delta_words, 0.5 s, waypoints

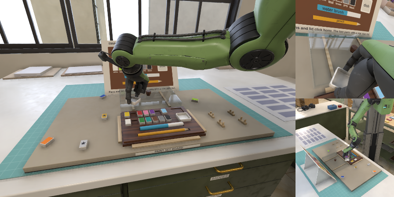R -53 250 514, -16 99 5, 44 3 90, 25, tips 15 19 124, 15 73 125, 7 44 63, -10 42 56. Camera 337, 1 44 90, 100 -1 0

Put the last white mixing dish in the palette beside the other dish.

R right 134 away 41 cw 13 close 15t501513498i502487498m500500500r500500500
